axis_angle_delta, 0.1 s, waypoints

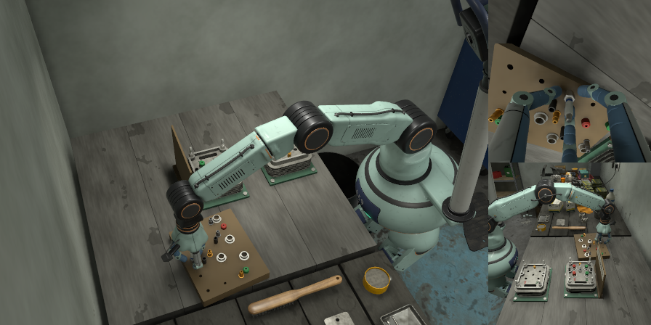R 642 77 45, -1 1 -100, 9 -100 -1, 30, tips 0 -23 147, 20 11 146, -20 12 147. Base. Camera 791 885 1287, -24 -64 -73, -94 34 1

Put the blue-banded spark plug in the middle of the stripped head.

position: 0.1 0.0 0.0; gripper: 2.0; thumb: 0.0 0.5 0.0; index: -0.4 -0.2 0.0; middle: 0.4 -0.3 0.0
base: 0.0 0.0 0.0
